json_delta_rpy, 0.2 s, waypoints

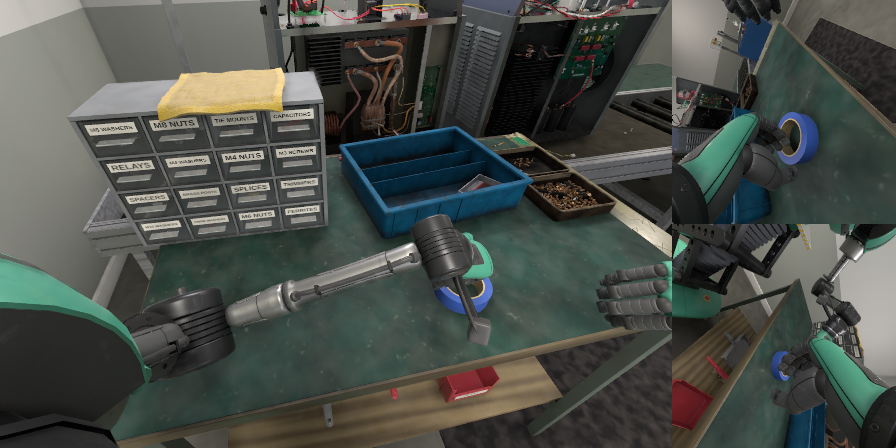R 488 -210 127, 41 33 -85, -62 79 1, 29, tips 15 25 124, 21 68 125, 4 69 125, -12 69 121, -27 71 109. L 494 19 57, 29 29 -91, -69 72 1, 33, tips 15 -23 125, 21 -71 126, 4 -70 126, -13 -71 121, -27 -73 109. Camera 89 38 512, 66 34 -66, 45 -89 -1

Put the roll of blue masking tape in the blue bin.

{"right": {"position": {"x": 0.0, "y": -0.8, "z": 0.0}, "rotation": {"roll": 0.5, "pitch": -0.1, "yaw": -0.3}, "thumb": {"thumb_x": 0.1, "thumb_y": -0.6, "thumb_z": -0.9}, "index": {"index_x": 0.0, "index_y": -0.1, "index_z": 0.0}, "middle": {"middle_x": 0.0, "middle_y": 0.1, "middle_z": 0.0}, "ring": {"ring_x": -0.1, "ring_y": 1.1, "ring_z": 0.0}, "little": {"little_x": -1.4, "little_y": -0.5, "little_z": -0.1}}, "left": {"position": {"x": 0.0, "y": 0.0, "z": -20.0}, "grip": 0.35, "thumb": {"thumb_x": 0.2, "thumb_y": -0.1, "thumb_z": 0.0}, "index": {"index_x": 0.9, "index_y": -0.6, "index_z": -0.1}, "middle": {"middle_x": 0.0, "middle_y": 0.1, "middle_z": 0.0}, "ring": {"ring_x": 0.0, "ring_y": -0.1, "ring_z": 0.0}, "little": {"little_x": 0.2, "little_y": -0.2, "little_z": -0.1}}}
